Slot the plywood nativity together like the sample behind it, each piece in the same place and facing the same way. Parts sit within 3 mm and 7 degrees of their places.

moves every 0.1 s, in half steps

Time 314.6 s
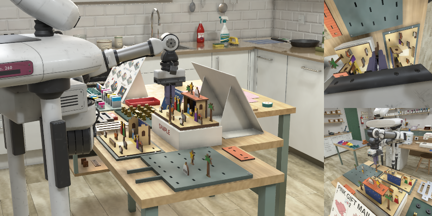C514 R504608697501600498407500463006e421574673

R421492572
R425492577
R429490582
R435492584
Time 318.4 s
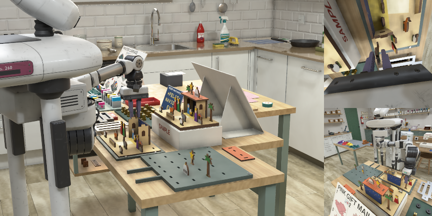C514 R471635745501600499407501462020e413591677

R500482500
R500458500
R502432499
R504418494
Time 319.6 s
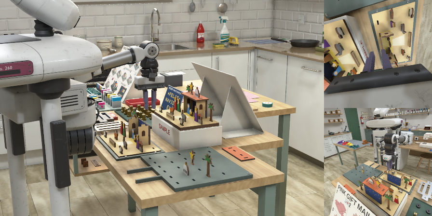C514 R489618711501600499407500463020e409581673

R555512400
R556512402
R554512403
R554510403
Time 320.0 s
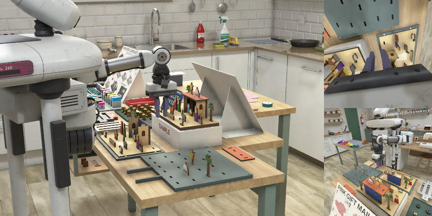C514 R500620691500600499407500462020e411580674

R554510403
R554512403
R553512401e542484503
R553510401
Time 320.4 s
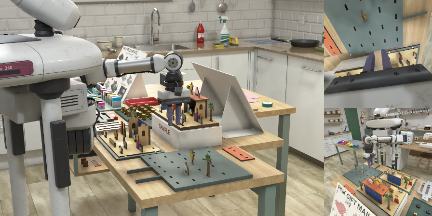C514 R511623670500600499407500462020e419578675

R554510403
R554510403
R554512403
R554512403
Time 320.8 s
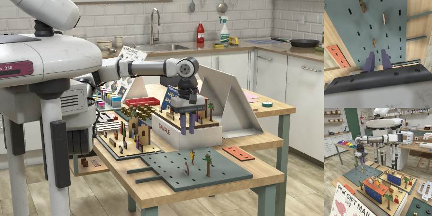C514 R522625649500600499407500462020e433574675

R554510403
R554510403e587518497
R551514406e588524495
R546520415
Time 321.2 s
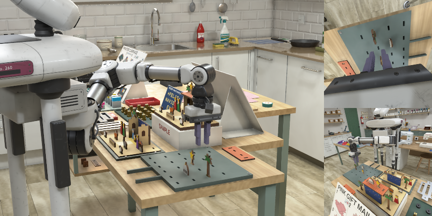C514 R532628629500600499407499462020e451576673

R531524442
R516526470
R505520491
hold
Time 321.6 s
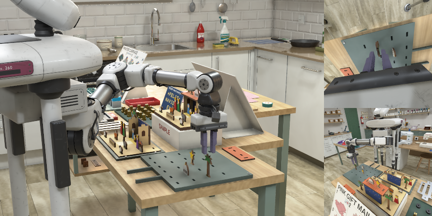C514 R536632623500600499407499462020e459577672

hold
hold
R500520500
R499540498
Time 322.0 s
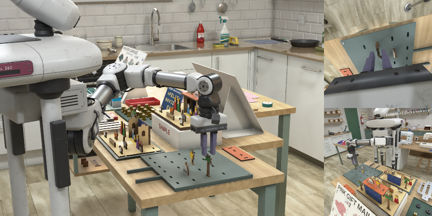C514 R535635623500600499407499462020e459578672

R499548498
R500542500
R500526500
hold
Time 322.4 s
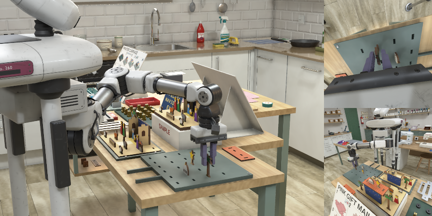C514 R536642623500600499407499462020e459582673

hold
R500498500500500500480
hold
R500500500
hold
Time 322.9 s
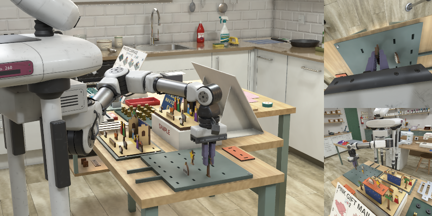C514 R536642623500600499407499462006e459582673

hold
hold
R500498500
R500480500
R499460503
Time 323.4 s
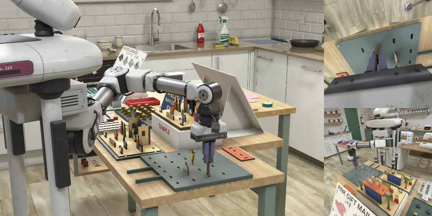C514 R536639623500600499407499462006e459581673

R491442516
R478434532
R462446561
R448468581
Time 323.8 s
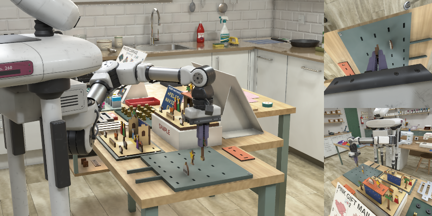C514 R530628632500600499407500462006e451576673

R440490593
R440500593
R440506593
R440508593
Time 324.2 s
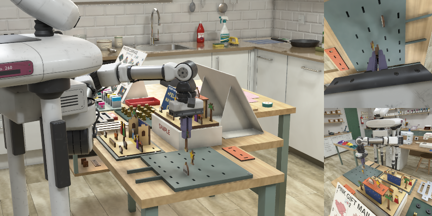C514 R517628652500600499407500463006e433580676

R438510594
R438508594
R440508593
R440508593
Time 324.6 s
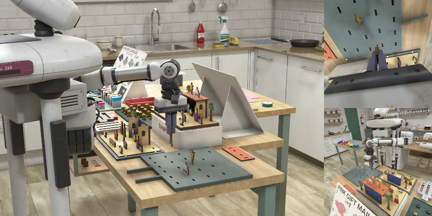C514 R505629672501600499407500463006e417584676

R440510593
R440512593
R444522587
R452534575
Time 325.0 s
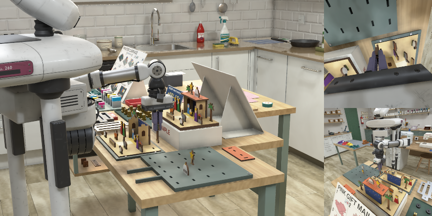C514 R493633691501600498407500462006e406589674

R470540549
R486536523
R496522506
hold
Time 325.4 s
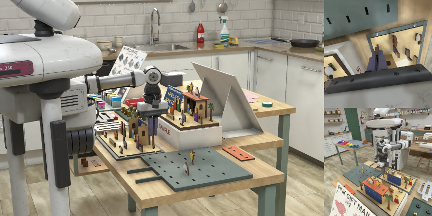C514 R490639695501600499407500462006e402593674

hold
hold
R500502500
hold
R500506500
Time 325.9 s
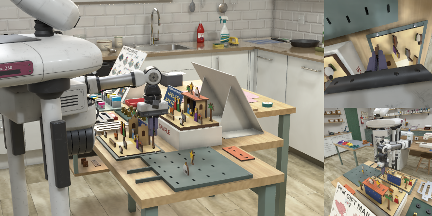C514 R490639695501600499407500462006e402593674

R500508500
R500512500
R500516500
R500516500
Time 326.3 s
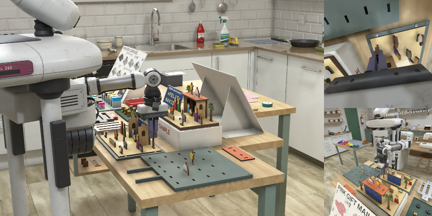C514 R490642695501600499407500462006e402594674

R500514500
R500510500
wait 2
R500506500
R500502500500500500514
hold
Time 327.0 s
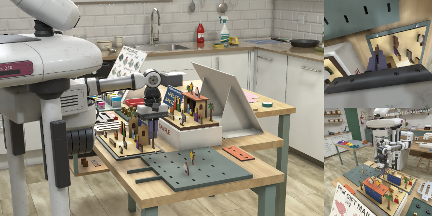C514 R490642695501600499407500462007e402594674

hold
R500500500
R500494500
R500478500
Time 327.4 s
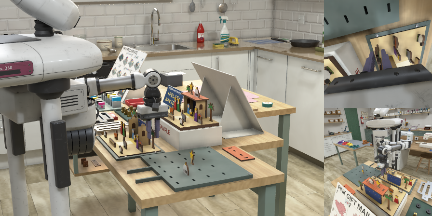C514 R490641695501600499407500462020e402594674

R500458500
R502434499
R508420499500500500540e513452495
R533432496500500500540e535452501
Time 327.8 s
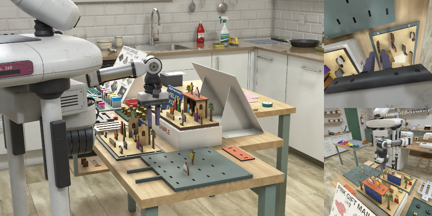C514 R491627695501600499407501462020e404587673

R561456491500500500540e559464509
R590484488500500500540
R604502486500500500536
R611512486
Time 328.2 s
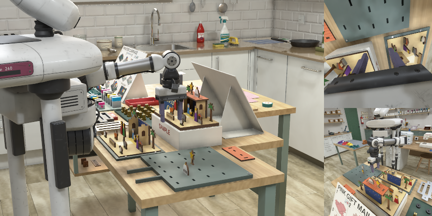C514 R510624692501600499407500463060e419582676

R613514485
R612516483500502500500
R610516484
R611516486
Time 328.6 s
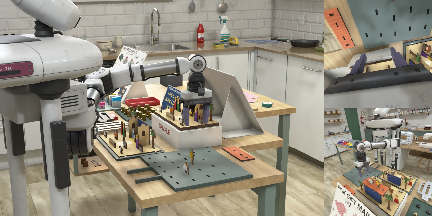C514 R534628689500600498407499463068e442583677

R611516486
R613518485
R611524486
R606534486
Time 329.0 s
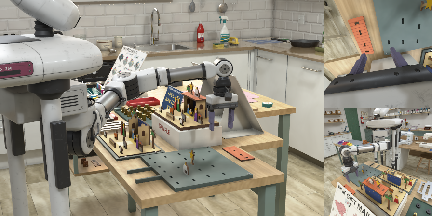C514 R557632685500600498407499463068e466586672

R596546487502502499500
R571566493
R543580496
R520572501
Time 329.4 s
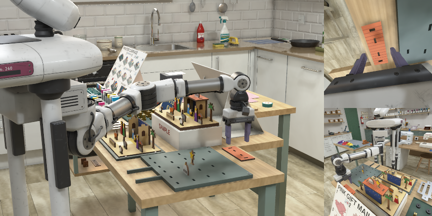C514 R570646683499600498407499464068e482593665

R507550501
R500524500
hold
R498500501
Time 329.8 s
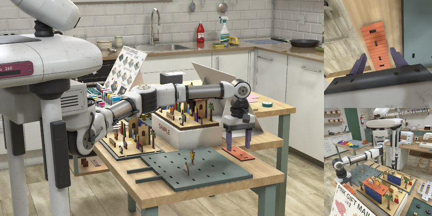C514 R571651683500600499407499464068e482596665

hold
R500502500
R500510500
R499520503
R499524503
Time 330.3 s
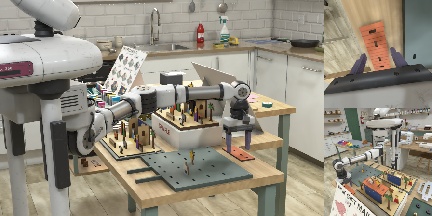C514 R571653683500600499407499464068e482597665

R500522500
hold
R500504500
hold
R500500500500500500460
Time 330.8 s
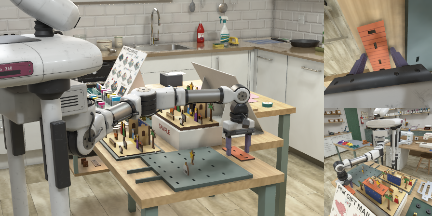C514 R571656684500600499407500464068e482599666

R500500500500500500460
R500500500500500500460
R500500500500500500460
R500500500500500500490
R500500500500500500490
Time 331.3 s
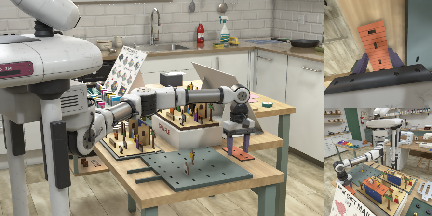C514 R571656684500600499407499464057e482599666

R500490500500500500490
R500470500
R494444496
R484420487
